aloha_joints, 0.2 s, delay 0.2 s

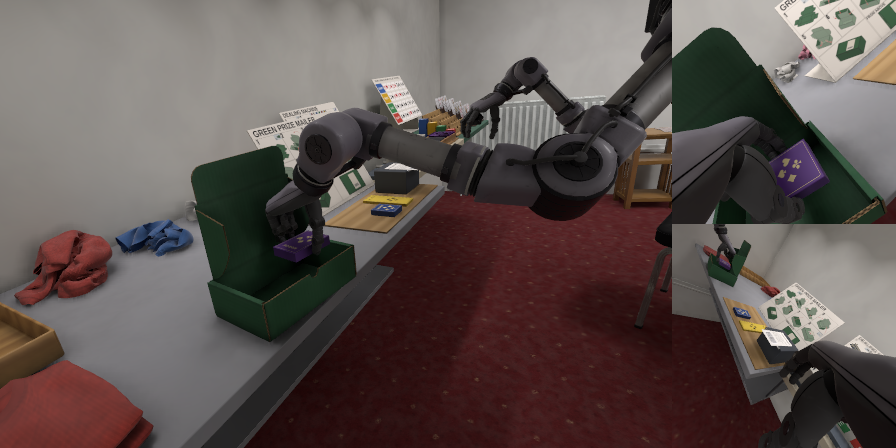R joints 22 22 119 52 -94 -19, 527 -249 926, 13 12 -98, 69 70 18, 72, tips 15 3 124, 24 90 125, 5 91 125, -11 40 66, -27 38 60. L joints 26 48 78 52 -70 -10, 563 590 872, 2 -1 -100, -100 1 -2, 55, tips 15 -15 125, 24 -84 125, 5 -85 125, -12 -42 56, -28 -40 51. Torso joints 366. Base. Camera 92 1041 1150, 61 -71 -36, -78 -61 -11
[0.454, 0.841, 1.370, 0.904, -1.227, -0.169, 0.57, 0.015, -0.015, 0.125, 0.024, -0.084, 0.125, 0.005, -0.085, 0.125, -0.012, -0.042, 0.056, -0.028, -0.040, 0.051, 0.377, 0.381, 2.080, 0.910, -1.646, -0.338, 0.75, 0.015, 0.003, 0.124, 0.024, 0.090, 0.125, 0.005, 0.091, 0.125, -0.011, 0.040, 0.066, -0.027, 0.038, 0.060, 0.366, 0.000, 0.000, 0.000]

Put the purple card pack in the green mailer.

[0.467, 0.739, 1.230, 0.820, -1.126, -0.253, 0.42, 0.016, -0.027, 0.123, 0.024, -0.079, 0.125, 0.005, -0.077, 0.124, -0.011, -0.041, 0.056, -0.027, -0.039, 0.052, 0.378, 0.381, 2.077, 0.912, -1.645, -0.338, 0.75, 0.015, 0.003, 0.124, 0.024, 0.090, 0.125, 0.005, 0.091, 0.125, -0.011, 0.040, 0.066, -0.027, 0.038, 0.059, 0.366, 0.000, 0.000, 0.000]
